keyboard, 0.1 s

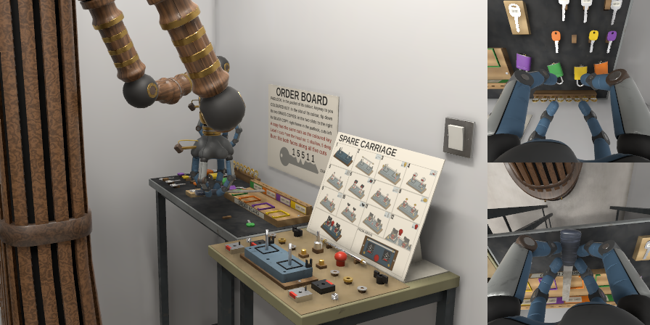R -97 524 1862, 1 100 -1, 40 1 92, 36, tips 0 -30 175, 26 8 175, 4 26 177, -25 -6 176. L -92 449 2251, 0 100 0, -95 0 30, 70, tips 0 45 179, 44 0 179, 0 -45 179, -44 0 179. Base. Camera 598, 0 23 97, 100 0 0

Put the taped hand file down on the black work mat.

R> a1 f1 w3 e4 x15
